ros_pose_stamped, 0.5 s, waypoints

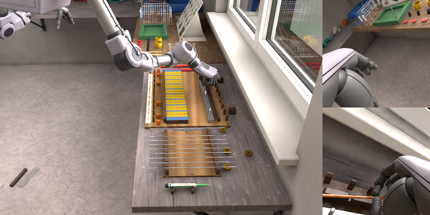R 407 -592 51, 12 -11 -99, 20 -97 13, 0, tips 15 39 108, 21 51 109, 5 44 64, -12 42 57, -28 40 52. L 487 386 190, 0 0 -100, -100 0 0, 96, tips 15 12 123, 26 -105 124, 5 -106 125, -16 -106 122, -40 -102 103. Base. Camera -819 -1019 743, 73 42 -53, 49 -87 -1
right_pose: {position: {x: 0.4071, y: -0.5920, z: 0.0506}, orientation: {x: 0.991, y: 0.105, z: 0.054, w: 0.061}}
right_gripper: {position: 0.0000}
right_thumb: {thumb_x: 0.0153, thumb_y: 0.0387, thumb_z: 0.1078}
right_index: {index_x: 0.0213, index_y: 0.0515, index_z: 0.1094}
right_middle: {middle_x: 0.0050, middle_y: 0.0444, middle_z: 0.0640}
right_ring: {ring_x: -0.0117, ring_y: 0.0424, ring_z: 0.0568}
right_little: {little_x: -0.0276, little_y: 0.0395, little_z: 0.0520}
left_pose: {position: {x: 0.4869, y: 0.3863, z: 0.1904}, orientation: {x: -0.706, y: 0.708, z: 0.001, w: 0.000}}
left_gripper: {position: 0.0960}
left_thumb: {thumb_x: 0.0150, thumb_y: 0.0120, thumb_z: 0.1231}
left_index: {index_x: 0.0259, index_y: -0.1055, index_z: 0.1244}
left_middle: {middle_x: 0.0050, middle_y: -0.1062, middle_z: 0.1253}
left_ring: {ring_x: -0.0161, ring_y: -0.1063, ring_z: 0.1217}
left_little: {little_x: -0.0397, little_y: -0.1020, little_z: 0.1032}
base: {forward: 0.0000, left: 0.0000, turn_left: 0.000}

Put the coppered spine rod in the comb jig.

right_pose: {position: {x: 0.4055, y: -0.5894, z: 0.0665}, orientation: {x: 0.991, y: 0.104, z: 0.064, w: 0.052}}
right_thumb: {thumb_x: 0.0167, thumb_y: 0.0420, thumb_z: 0.1067}
right_index: {index_x: 0.0213, index_y: 0.0485, index_z: 0.1077}
right_middle: {middle_x: 0.0050, middle_y: 0.0442, middle_z: 0.0648}
right_ring: {ring_x: -0.0116, ring_y: 0.0424, ring_z: 0.0567}
right_little: {little_x: -0.0274, little_y: 0.0396, little_z: 0.0520}
left_pose: {position: {x: 0.4869, y: 0.3861, z: 0.1903}, orientation: {x: -0.706, y: 0.708, z: 0.001, w: 0.000}}
left_index: {index_x: 0.0259, index_y: -0.1054, index_z: 0.1244}
